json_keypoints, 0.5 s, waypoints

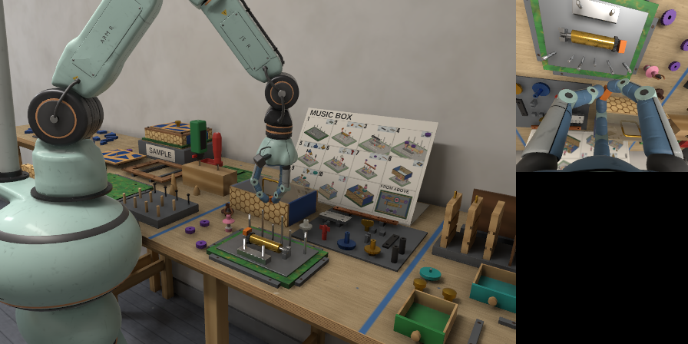R 294 -332 123, 0 6 -100, 34 94 6, 12, tips 0 -5 145, 16 8 146, -17 8 146. Base. Camera -435 -840 466, 76 58 -30, 61 -79 1
{"arm": {"points": [294.1, -339.2, 242.3, 288.9, -347.2, 121.6, 300.0, -317.0, 123.4], "thumb": [0.0, -5.3, 145.0], "index": [16.2, 8.3, 145.9], "middle": [-16.8, 8.5, 145.6]}, "base": [0.0, 0.0, 0.000]}

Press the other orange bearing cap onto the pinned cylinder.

{"arm": {"points": [242.6, -423.5, 224.3, 242.4, -418.3, 103.9, 242.7, -398.5, 106.5], "thumb": [0.0, -2.0, 142.7], "index": [5.2, 5.1, 140.9], "middle": [-4.9, 5.3, 140.6]}, "base": [0.0, 0.2, 0.000]}
